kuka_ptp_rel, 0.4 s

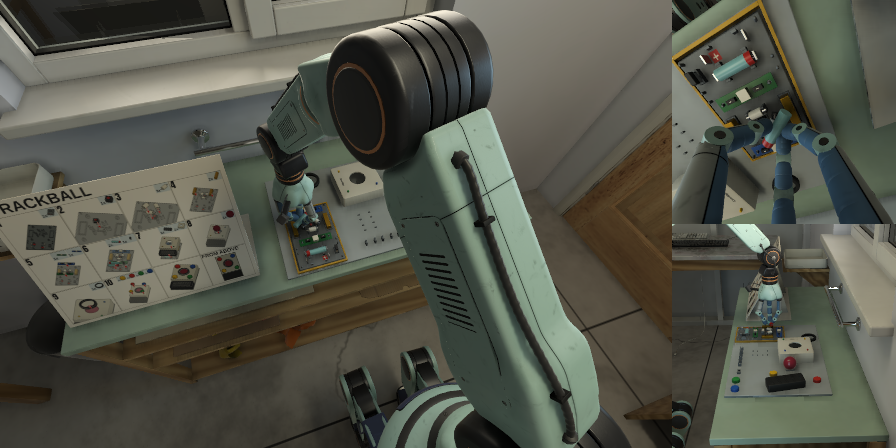R joints -16 35 93 -5 42 -15, 491 151 61, 0 0 -100, 82 57 0, 8, tips 0 -23 147, 6 2 147, -6 3 148. Torso joints 172. Base. Head -17 57. Camera 46 189 698, 52 -16 -84, -30 -95 0

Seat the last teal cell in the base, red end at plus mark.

PTP_REL {A1 -0.89, A2 -7.65, A3 18.48, A4 -1.53, A5 -10.58, A6 31.70}
GRIP(0.0)
